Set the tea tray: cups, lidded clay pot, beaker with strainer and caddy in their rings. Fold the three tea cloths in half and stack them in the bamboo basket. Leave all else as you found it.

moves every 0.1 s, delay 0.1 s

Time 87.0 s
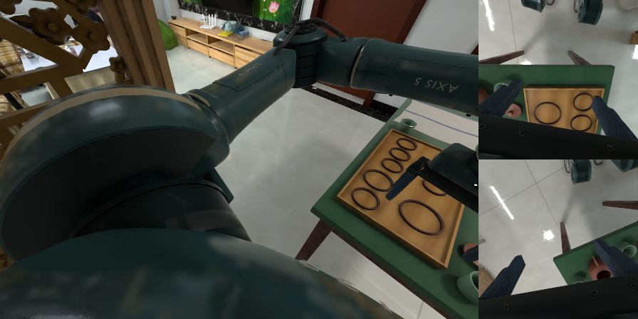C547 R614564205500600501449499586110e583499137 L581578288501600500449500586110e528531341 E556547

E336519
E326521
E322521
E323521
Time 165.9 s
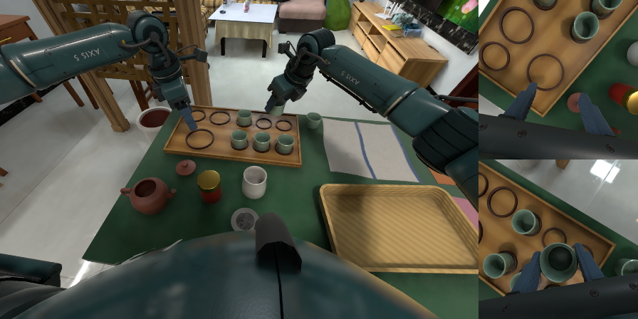C550 R527593380475591533580500559050e581553298 L466587354518598506531500405065e399539305 E508550

R490506507 L480502466499509505500
R490506507 L483503464499509504500
R490507507 L484503463499508504500
R492507506 L485503464499508504500
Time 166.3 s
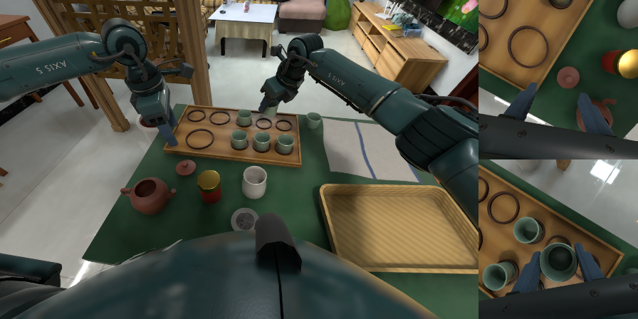C550 R523595383475591534580500560050e575553300 L457587340512599503518501402065e390539297 E508550

R494509505 L485503463499508504500
R494510504 L485503463499508504500
R497511502 L485503463499508504500
R498511500 L485503464499508504500
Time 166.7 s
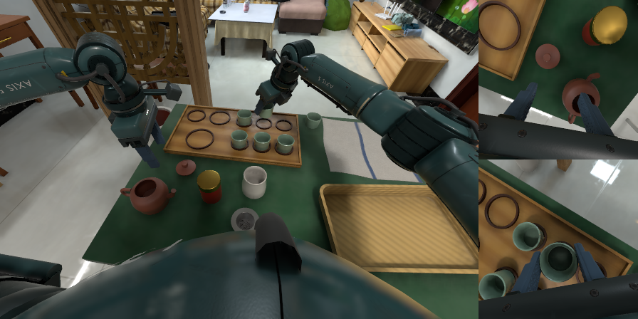C550 R520599385475591534580500560050e570554301 L451589324506600502506501400065e383539288 E508550

R501510500 L486502468499508504500
R500509500 L488502472499507504500
R500506500 L492502480499504503500
R500504500 L495501488499502501500
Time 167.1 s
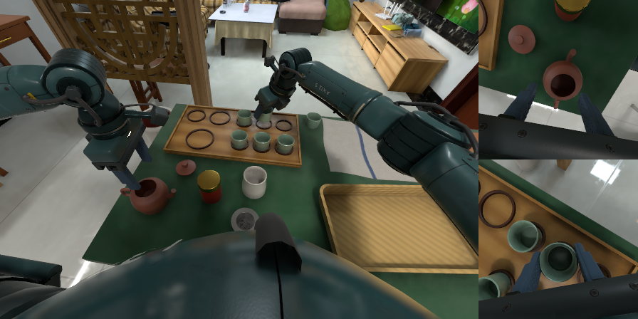C550 R520604385475591534580500559050e570556300 L445590311501600501496501400065e377539280 E508550

L498501495499501500500
L499500498
hold
L500500500
hold
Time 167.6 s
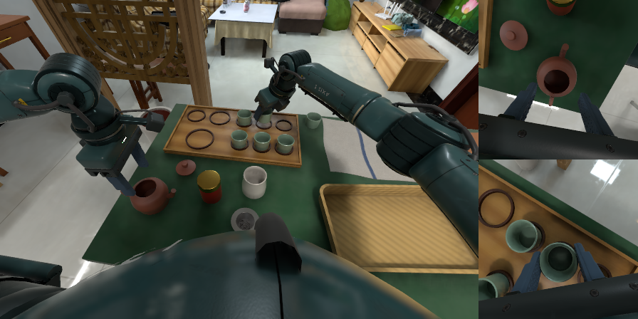C550 R520604385475591534580500559050e569556300 L445590309500600500495500400065e376539278 E508550

hold
hold
L500500501
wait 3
R500501500
R500502500
